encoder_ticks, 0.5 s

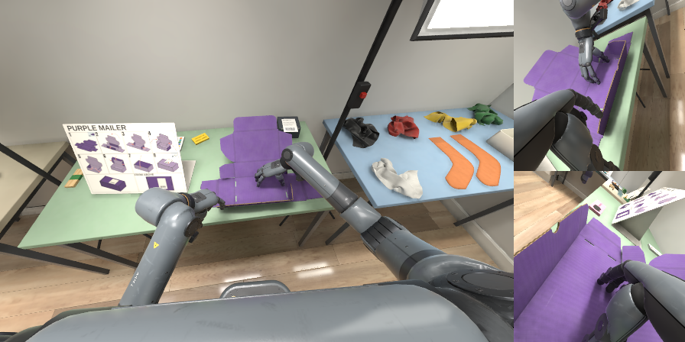R joints 25 27 -31 88 63 -71 -52, 550 -99 18, 2 -2 -100, 15 99 -2, 92, tips 16 -9 123, 29 102 124, 6 98 123, -17 102 121. L joints -17 20 -27 142 13 -85 -9, 373 134 117, -1 10 -100, -76 64 7, 51, tips 17 -1 124, 28 -91 125, 6 -44 75, -13 -40 67. Torso joints 654. Base. Head -4 52. Camera 119 -6 662, 62 -4 -79, -7 -100 0
2335,2359,1696,3049,2766,1241,1461,92,16,-9,123,29,102,124,6,98,123,-17,102,121,1857,2271,1744,3664,2193,1085,1942,51,17,-1,124,28,-91,125,6,-44,75,-13,-40,67,654,0,0,2048,2001,2640

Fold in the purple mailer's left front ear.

2350,2347,1672,3011,2744,1241,1472,96,17,-9,123,29,102,124,6,112,125,-18,102,121,1813,2276,1745,3634,2200,1177,1916,51,17,-1,124,28,-92,125,6,-44,75,-13,-40,66,652,0,0,2048,2001,2640
